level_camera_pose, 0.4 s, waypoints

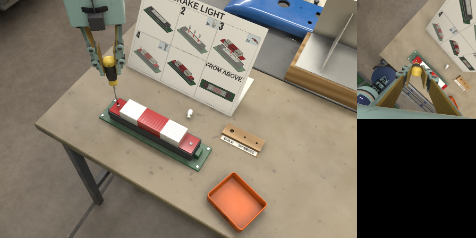R -164 649 599, 0 100 0, 99 0 12, 30. Camera 890, 2 83 55, 100 -3 0
R459662400500600500599500512030

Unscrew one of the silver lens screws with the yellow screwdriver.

R459663400500600500585500552022
